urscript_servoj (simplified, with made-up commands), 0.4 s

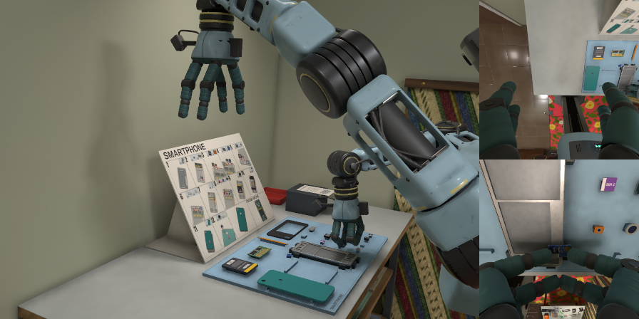R joints 108 72 -118 122 -84 85 -43, 363 -286 36, -16 0 -99, 1 -100 0, 16, tips 19 -15 109, 19 17 109, -19 6 107, -19 -6 107. L joints 138 6 -126 35 -40 115 -66, 521 152 411, 0 0 -100, 0 -100 0, 112, tips 19 66 131, 19 -66 131, -19 -66 131, -19 66 131. Torso joints 602. Base. Camera 80 869 497, 46 -86 -21, -88 -48 5
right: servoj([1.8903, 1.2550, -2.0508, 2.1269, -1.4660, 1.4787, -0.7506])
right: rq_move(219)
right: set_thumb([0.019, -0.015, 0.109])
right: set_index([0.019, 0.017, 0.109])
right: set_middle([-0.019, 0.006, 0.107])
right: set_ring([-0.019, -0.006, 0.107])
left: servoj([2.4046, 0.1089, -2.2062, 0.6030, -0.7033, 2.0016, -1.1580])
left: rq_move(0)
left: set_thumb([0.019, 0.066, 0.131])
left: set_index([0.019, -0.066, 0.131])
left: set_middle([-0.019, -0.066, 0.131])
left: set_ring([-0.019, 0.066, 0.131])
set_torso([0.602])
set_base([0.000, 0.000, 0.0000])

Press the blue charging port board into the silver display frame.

right: servoj([1.8716, 1.2918, -2.0553, 2.2405, -1.4905, 1.4706, -0.6687])
right: rq_move(253)
right: set_thumb([0.019, -0.012, 0.107])
right: set_index([0.019, 0.010, 0.106])
right: set_middle([-0.019, 0.004, 0.105])
right: set_ring([-0.019, -0.004, 0.105])
left: servoj([2.4048, 0.1090, -2.2065, 0.6043, -0.7040, 2.0000, -1.1578])
